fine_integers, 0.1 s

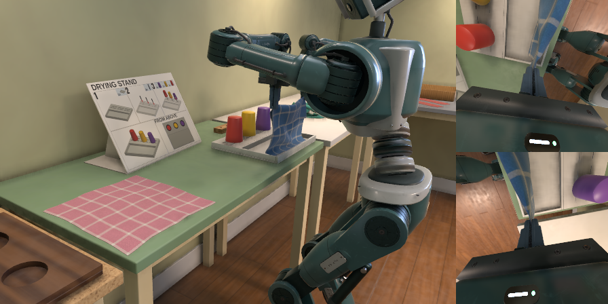R 340 -318 189, -2 0 -100, 100 1 -2, 3. L 344 -54 192, 1 -1 -100, -100 0 -1, 2. Base. Camera -213 1106 436, 51 -80 -31, -84 -55 3
33958,-31787,18922,-22079,-22218,192,271,34393,-5370,19178,22166,-22197,224,228,0,0,0

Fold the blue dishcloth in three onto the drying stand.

37228,-31712,16822,-22080,-22246,153,478,37665,-5290,17078,22165,-22194,277,186,16,-23,-2
